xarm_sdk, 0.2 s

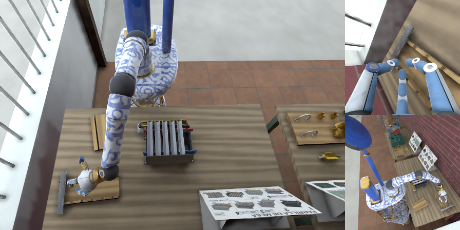R 647 -282 83, 4 -71 -71, -4 71 -71, 18, tips 0 -17 147, 15 8 147, -15 9 146. Base. Camera 868 75 1114, -48 8 -87, 6 100 6
arm.set_servo_cartesian([647.2, -281.8, 83.5, -135.0, -0.1, -176.6])
arm.set_gripper_position(107)
arm.move_thumb(0.0, -17.1, 146.7)
arm.move_index(14.7, 8.2, 146.5)
arm.move_middle(-14.7, 8.6, 146.3)
base.move(0.0, 0.0, 0.0)

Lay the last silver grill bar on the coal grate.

arm.set_servo_cartesian([660.0, -313.1, 64.2, -134.9, 0.2, -176.0])
arm.set_gripper_position(108)
arm.move_index(14.8, 8.2, 146.5)
arm.move_middle(-14.8, 8.5, 146.2)
base.move(0.0, 0.1, 0.0)
